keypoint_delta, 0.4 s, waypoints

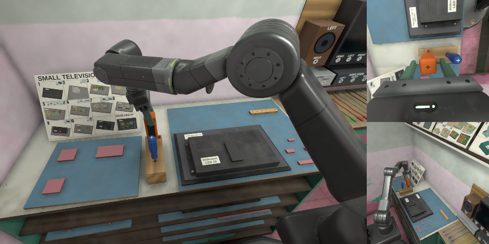R -116 418 509, 20 98 4, 17 0 -99, 62. Base. Camera 637, 0 66 75, 100 0 0

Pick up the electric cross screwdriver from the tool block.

R499556500500500499501499500 B500500500
